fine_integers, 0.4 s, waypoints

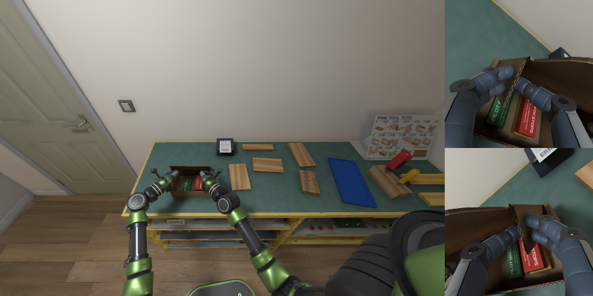R 614 -11 160, 87 6 -48, -24 -80 -55, 3, tips 0 -1 143, 12 14 147, -12 23 145. L 644 163 158, 84 -23 -49, 6 -86 51, 2, tips 0 -1 142, 12 -14 146, -12 -25 145. Base. Camera 111 -12 840, 70 -10 -71, -15 -99 0
61360,-1055,15954,-23145,7215,-13384,307,0,-140,14326,1151,1419,14710,-1152,2334,14510,64360,16289,15788,23471,4246,12672,154,0,-86,14183,1152,-1409,14646,-1151,-2490,14531,0,0,0

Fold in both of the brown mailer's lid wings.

59869,-990,13464,-21844,5453,-14983,0,0,518,13921,1151,-64,14185,-1151,2298,14501,63011,16498,13399,22040,3197,14449,0,0,-585,13983,1151,-63,14148,-1152,-2161,14434,4,9,2
